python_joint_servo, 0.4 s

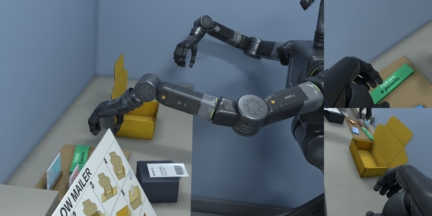R joints 65 67 -42 92 109 -73 -26, 492 -314 1022, -1 24 -97, 66 73 17, 39, tips 15 20 125, 21 74 125, 4 74 125, -12 75 121, -28 77 109. L joints 79 33 -53 47 65 -55 4, 735 321 951, 14 -13 -98, -99 6 -15, 34, tips 15 -23 124, 21 -71 126, 4 -73 125, -13 -72 122, -27 -75 110. Torso joints 263. Base. Camera 513 1469 1502, 4 -93 -37, -99 -8 8
right.servo_j([1.131, 1.163, -0.726, 1.610, 1.894, -1.280, -0.448])
right.gripper.move(0.039)
right.move_thumb(0.015, 0.020, 0.125)
right.move_index(0.021, 0.074, 0.125)
right.move_middle(0.004, 0.074, 0.125)
right.move_ring(-0.012, 0.075, 0.121)
right.move_little(-0.028, 0.077, 0.109)
left.servo_j([1.372, 0.572, -0.924, 0.815, 1.129, -0.963, 0.072])
left.gripper.move(0.034)
left.move_thumb(0.015, -0.023, 0.124)
left.move_index(0.021, -0.071, 0.126)
left.move_middle(0.004, -0.073, 0.125)
left.move_ring(-0.013, -0.072, 0.122)
left.move_little(-0.027, -0.075, 0.110)
torso.move(0.263)
base.move(0.000, 0.000, 0.000)

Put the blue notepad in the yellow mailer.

right.servo_j([1.131, 1.168, -0.724, 1.606, 1.901, -1.290, -0.449])
right.gripper.move(0.040)
right.move_ring(-0.012, 0.076, 0.121)
right.move_little(-0.028, 0.078, 0.109)
left.servo_j([1.372, 0.568, -0.923, 0.802, 1.115, -0.945, 0.087])
left.gripper.move(0.036)
left.move_thumb(0.015, -0.022, 0.125)
left.move_index(0.021, -0.073, 0.125)
left.move_ring(-0.013, -0.073, 0.122)
